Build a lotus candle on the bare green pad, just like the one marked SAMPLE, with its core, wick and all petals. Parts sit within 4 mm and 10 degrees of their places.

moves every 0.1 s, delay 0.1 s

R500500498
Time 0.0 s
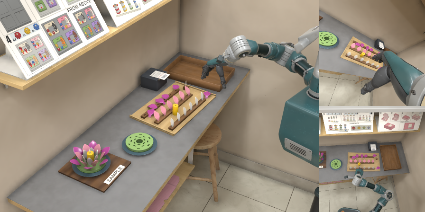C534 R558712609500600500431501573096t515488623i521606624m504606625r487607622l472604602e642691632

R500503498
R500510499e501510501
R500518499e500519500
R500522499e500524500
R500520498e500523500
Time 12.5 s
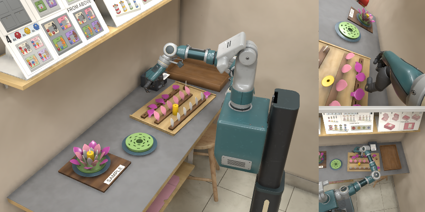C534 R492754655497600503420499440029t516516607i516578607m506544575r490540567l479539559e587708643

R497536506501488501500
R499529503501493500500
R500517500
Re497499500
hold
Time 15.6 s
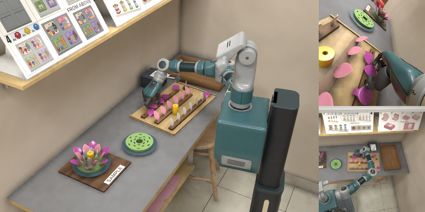C534 R490777658496600502434499425020t517522607i517570608m506544570r490540562l479539556e577717642

R500484499m500500497l501501498
R500485499t500506498i501494498m500500497r500501497l501501498
R500490499
Ri501493497m500500497r500501498l500501498
hold
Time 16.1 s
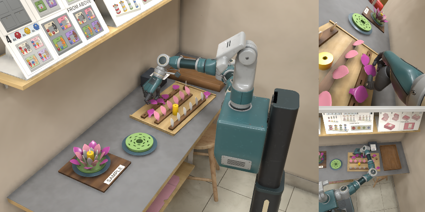C534 R490771658496600502433499425019t517522607i517570608m506544566r491541559l479540553e578715642

Rm500501498r499501498l500501498
R501497497
R501484491499499500500
R502471482m500501499r500501499l500500499
R502471467497499500500
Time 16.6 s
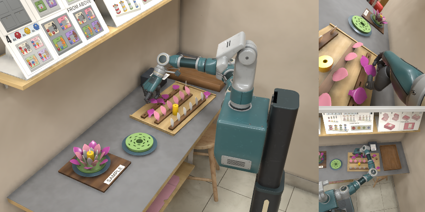C534 R490768656496600501434498425020t517522607i517570608m506545564r490542557l479542551e578714642

R502480453496498499500
R502490445495498499500
R502496443494498499500
R503499443494498499500
R503500442494497499500
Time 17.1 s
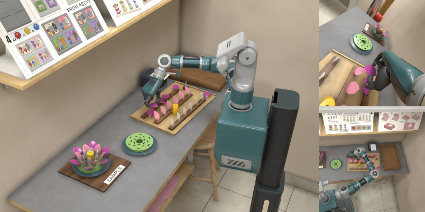C534 R491760631498600494436494423020t517522607i517570608m506546563r490542556l478542551e584711642

R503500442494497499500e501499500
R502500442494498499500e497501500
R502499442494498499500e494503500
R502500442494498499500e493506500
R502499442494498499500e491507500
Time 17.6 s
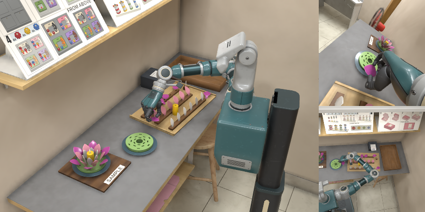C534 R491761601501599484439487421020t517522607i517570608m506546563r490542556l478542551e584712642

R503501444494498499500
R502510452495498499500
R502520463497498500500
R501526477498499500500
R501526489
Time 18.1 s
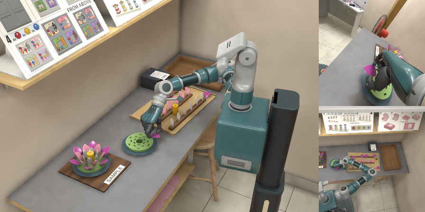C534 R492766577502597476442482421020t517522607i517570608m506546563r490542556l478542551e577717642

R501517497
hold
hold
hold
R498499500496499494500
R496499501491499487500
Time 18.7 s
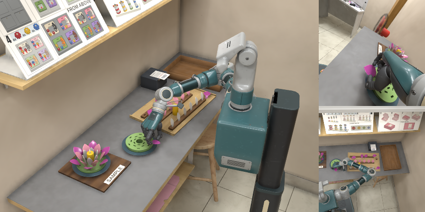C534 R492772576502597476442482421020t517522607i517570608m506546563r490542556l478542551e577720641

R494499502489499483500
R496499502490499484500
R498500501494499490500
R500502500
R501502499
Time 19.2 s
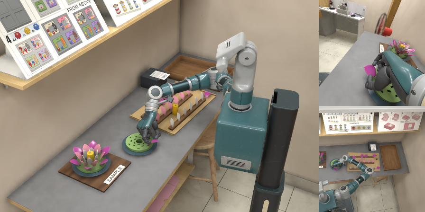C534 R491771577525589461439483422020t517522607i517570608m506546563r490542556l478542551e569725640

R501502499500500500500
R500501500499500499500
R499500501498500497500
R499500502498500495500
R500499501499500493500
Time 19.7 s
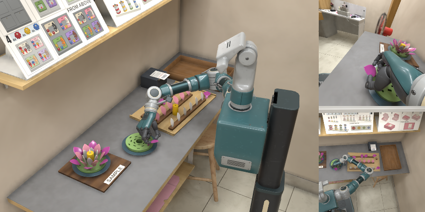C534 R491772577527588460439483423020t517522607i517570608m506546563r490542556l478542551e568725639

R499499500502501491500
R498500498505501489500e485495499
R496501497507501487500
R495501497507501486500
R497501497505501491500
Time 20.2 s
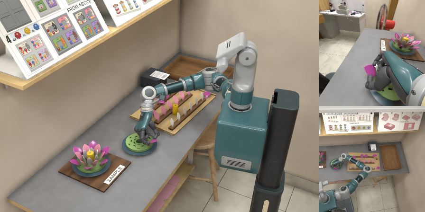C534 R490772578541583463436497423020t517523607i517570608m506546563r490542556l478542551e561725638

R499501497
hold
hold
hold
R500500499
R500501499500499500500
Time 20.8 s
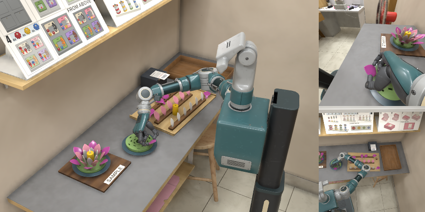C534 R489772577547581466436506424020t517523607i517570608m506546563r490542556l478542551e557725638

R500502499
R501502499t499504499i501495498
Rt499501499i500498499
Rt500499500i500501500
Rt500498500i500502500
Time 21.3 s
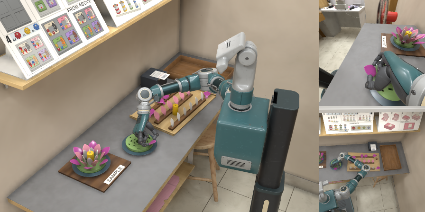C534 R489773577548581466436506423020t517523607i517570608m506546563r490542556l478542551e557725637

R500500499t500497500i500502500
Rt500497500i500503500
Rt499496500i499505500m500499504r500498502l500499501
Rm500500506r500498506l500498505
Rm500500506l500499504
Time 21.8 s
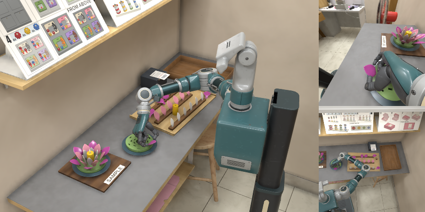C534 R489773577548581466436506423026t517519607i517574608m506545564r490542556l478541551e557725637

Rm500500506l501499506
R501499499m500499505r500500502
R503497497m500499504r500500502l501499504
R504493497r500500502l500500502
R500487506501500501500r500500502
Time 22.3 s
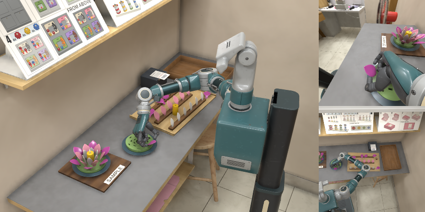C534 R489773577548581466436506423029t516517607i516577608m506544573r490540563l479539558e557725637

R495483519502500502500r500500502l500500501
R494483536504501503500r500500502
R497486547505501504500
R502491553506500504500
R505496554507500505500
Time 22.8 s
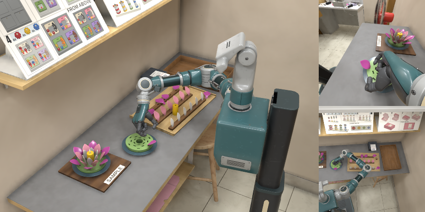C534 R488766590544584470435507424028t516517607i516577608m506544574r490540566l479539560e560721639

R507498554507500505500e515488505
R508499554507500505500t500499500i500501499
R507499554507500505500
R506499553508501505500i500501500
R507499554508501505500
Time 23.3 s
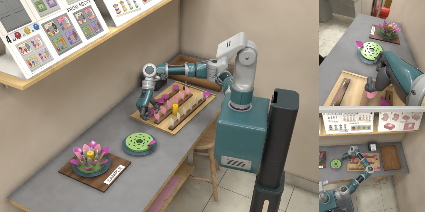C534 R491765619536591480434509425029t516516607i516577607m506544574r490540566l479539560e568716642

R507499553507500505500
R507499554507500505500
R506499553508500505500
R507499554508500505500e495494500
R507499552508500505500
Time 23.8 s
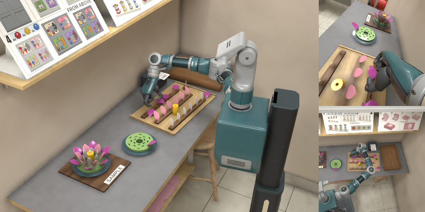C534 R494765648527596491432512427030t516516607i516578608m506544574r490540566l479539560e570714642

R507499547507501504500
R506501538506500503500
R505512524504500502500
R504521511
R503517503
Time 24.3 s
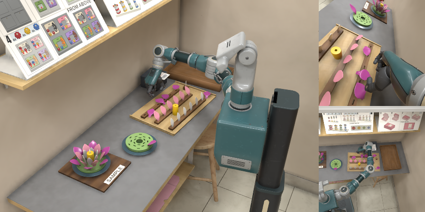C534 R497767671521598500431515429030t516516607i516578608m506544574r490540566l479539560e566713642

hold
hold
R501499498
hold
hold
R502502498500497501500
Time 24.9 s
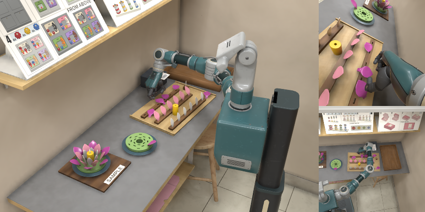C534 R497772672521598501431515429030t516516607i516578608m506544574r490540566l479539560e565714641

R503504498498494502500
R504507498497491502500
R504509498497491501500
R504511497498494500500
R503510498
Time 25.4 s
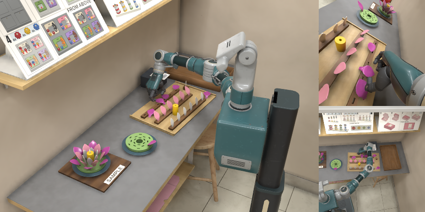C534 R498775672519598500439511422030t516516607i516578608m506544574r490540566l479539560e562716641

R503508498
R502506498
hold
hold
Rt500502499i500497500
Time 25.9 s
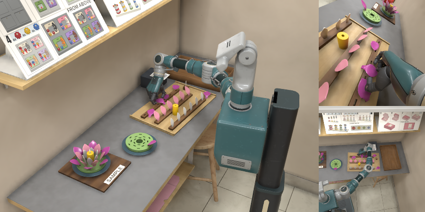C534 R499779672519598499440511420030t516516607i516578607m506544574r490540566l479539560e561718640

Rt500505499i500495500
hold
Rt501504500i501495500
Rt501503500i501495500
Ri501495500
Rt500498500i499500500
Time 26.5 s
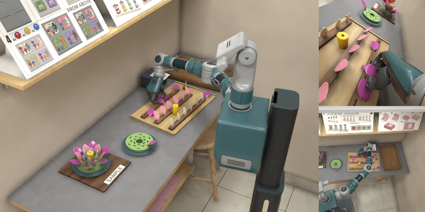C534 R499779672519598499440511420021t517521606i517571607m506544574r490540566l479539560e561718640

Rt500500499i500498499r500500499l500500499
Rt499502499i500498499m500500497r500500497l500500497
R501496499t500503500i501496499l501500497
R501493498t500503500m500500497r500500497
R501489498t500503499i500495499m500500497r500500497l501501498
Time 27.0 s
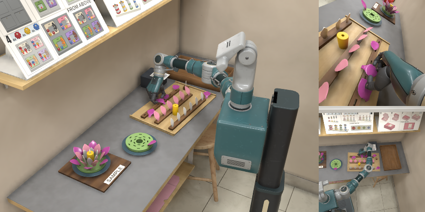C534 R499779672519598499440511420021t517521606i517570607m506544571r490540564l479539557e561718640

R502486498t500504499i500496499m500500497
R501484498t500504499i500495499m500500497r500501498l500501498
R501485498t500505499i501494498m500500497r500501498l500500498
R501490498
Rt500505498m500500497r500501497l500501498
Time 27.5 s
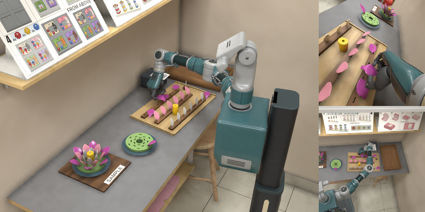C534 R499772672519598499440511421019t517522607i517569608m506544567r490541560l479540555e563716641

hold
hold
R498485493500500502500i501493497m500501498r499501498l500501498
R494472485501500503500e510490504
R488475473501500506500e517491504
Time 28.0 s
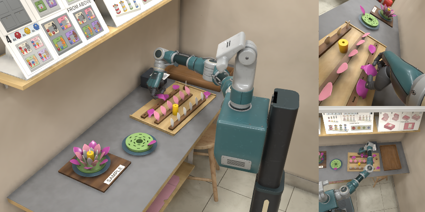C534 R499770671518598499440510420019t517523607i517569608m506544564r490542557l479541552e564715641

R483489463501500509500
R480498456500500510500
R478499453501501511500
R477499452501501511500
R477498452501500511500
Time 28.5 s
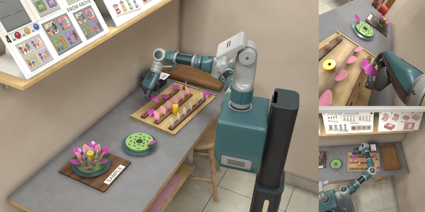C534 R489764653504600502439504421020t517523607i517569608m506545563r490542556l478542551e574713643

R477499452500500511500
R477499452500501512500e503501500
R477500452501501512500e501501500
R477499452501501512500
R477500451501500512500
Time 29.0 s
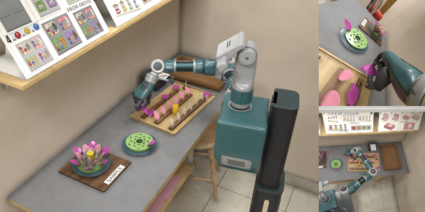C534 R476764629485599504439493421020t517523607i517569608m506545563r490542556l478542551e577713642

R477500451501500511500
R477500452501500511500
R478499454501500511500
R483499463500500509500
R488500472500500507500
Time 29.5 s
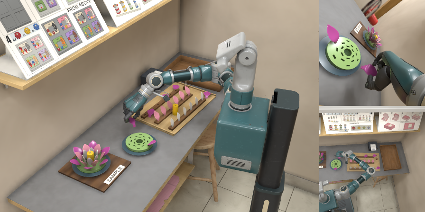C534 R463764605466594506441484421020t517523607i517569608m506545563r490542556l478542551e571718641

R494504484e494502499
R498509493
R500513498
R501516499
R500511499
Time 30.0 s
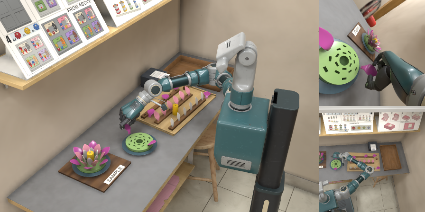C534 R459767598461592506441480421020t517523607i517569608m506545563r490542556l478542551e568720641

hold
hold
hold
R501500499500499499500
R501500499499497498500
R500501498
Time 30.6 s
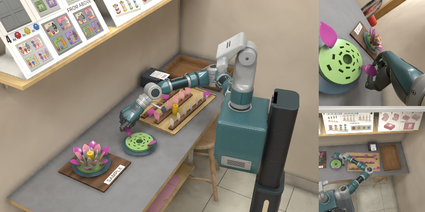C534 R459770598461592506442480421020t517523607i517569608m506545563r490542556l478542551e567722640

R500502498
R501503499
R501502499
R501502499
R502502499t498503499i501494498
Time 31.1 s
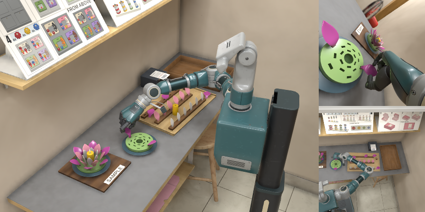C534 R459771598462592504443480420020t517523607i517569608m506545563r490542556l478542551e567722640

R503502499501499501500m500499502r500500501l500499501
R504501499502499503500
R503499499504500504500t499503499m500499503r500500502l501499502
R503499499506500504500
R502500497509499502500t500504498i502493497m500501500
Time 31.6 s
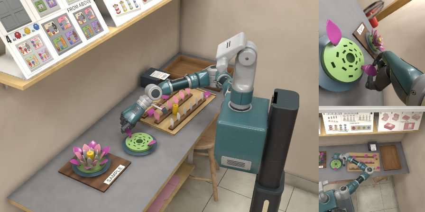C534 R460772598459591506444480419019t516523607i517569608m506544565r490542557l478541552e568722640

R502500495512499501500
R501500493515499500500t500505498i502492497m500501498r500501498l500501499
R500500492515499499500
R500500494510500499500
R500500496
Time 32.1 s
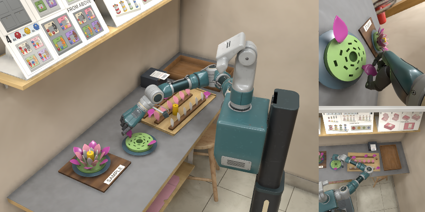C534 R460772597458587524446497416019t516523607i518569608m506545564r490543557l478542552e566722640

R500500498501500500500
hold
hold
R501500498
R501501498
R501502498
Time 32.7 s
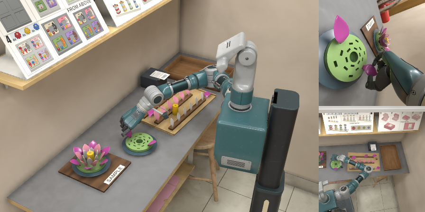C534 R460772597458586528446501416020t516523607i518569608m506545564r490543557l478542552e564722640

R500502498t501506498i500493498m500500499r500500499l500500499
Rt501503498i500496498m500499501r500499501l501499501
R501501499t501498500i499503499m500499507r500496504l501498504
Rt500495500i499507499m500500508r500498508l500499505
Rt499494501i499507500m500500506r500499507l500499504
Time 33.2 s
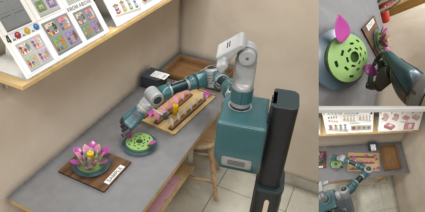C534 R460773596458587528446501416020t516522607i517570607m506544567r490540559l479540554e564722640

Rt500496500m500500505
Rr500500502l500500502
Rt501500499r500500502
R500499499l500500502
R498497500
R497493502
